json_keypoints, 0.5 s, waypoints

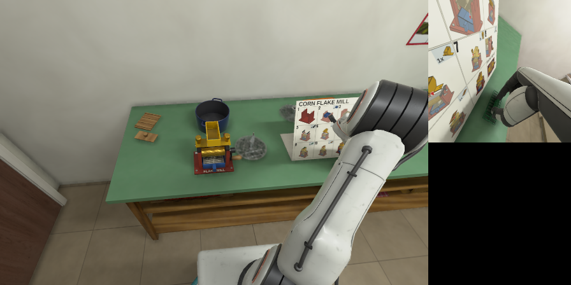R 499 -495 25, 0 0 -100, -1 -100 0, 9, tips 22 44 176, 22 88 178, 9 62 95, -14 58 85, -30 58 77. Base. Head -5 48. Camera 20 148 767, 67 -6 -74, -9 -100 0
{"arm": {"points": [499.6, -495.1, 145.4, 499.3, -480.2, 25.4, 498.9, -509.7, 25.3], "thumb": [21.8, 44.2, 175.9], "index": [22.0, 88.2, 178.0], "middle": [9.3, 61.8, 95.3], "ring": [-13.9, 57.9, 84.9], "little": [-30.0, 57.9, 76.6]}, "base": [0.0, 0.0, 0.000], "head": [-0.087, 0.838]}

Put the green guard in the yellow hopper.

{"arm": {"points": [499.5, -494.8, 151.2, 499.2, -484.6, 31.3, 499.0, -504.6, 31.2], "thumb": [22.7, 55.3, 173.1], "index": [23.3, 77.8, 175.3], "middle": [9.4, 64.1, 89.3], "ring": [-14.8, 60.6, 79.4], "little": [-30.4, 59.3, 72.5]}}
